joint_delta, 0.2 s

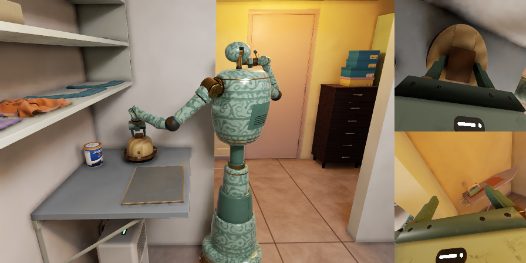R joints 7 59 58 135 -105 84 -7, 324 -359 644, 86 50 -7, 48 -86 -18, 110. L joints 22 41 10 73 87 -105 -15, 477 509 174, 37 -23 -90, -52 -85 1, 67. Torso joints 628. Base. Camera -1029 1234 718, 73 -61 -31, -65 -76 -1

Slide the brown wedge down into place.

L502502499502502498503500 B500500500
